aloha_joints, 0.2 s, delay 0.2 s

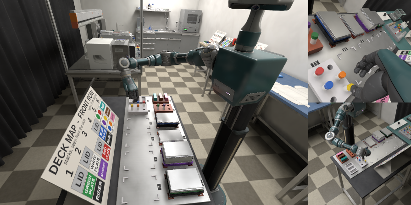R joints 49 64 -50 84 111 -91 -89, 467 -306 115, -2 1 -100, -25 97 1, 25, tips 15 27 124, 24 67 126, 6 66 125, -10 40 66, -22 39 59. Torso joints 784. Base. Camera 595 481 613, -27 -79 -55, -96 29 5
[0.862, 1.112, -0.881, 1.473, 1.932, -1.581, -1.557, 0.26, 0.015, 0.027, 0.124, 0.024, 0.067, 0.126, 0.006, 0.066, 0.125, -0.010, 0.040, 0.066, -0.022, 0.039, 0.059, 0.784, 0.000, 0.000, 0.000]

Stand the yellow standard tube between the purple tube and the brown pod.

[0.858, 1.071, -0.893, 1.408, 1.895, -1.573, -1.602, 0.26, 0.015, 0.027, 0.124, 0.024, 0.067, 0.125, 0.006, 0.067, 0.125, -0.010, 0.041, 0.065, -0.021, 0.039, 0.060, 0.784, 0.000, 0.000, 0.000]
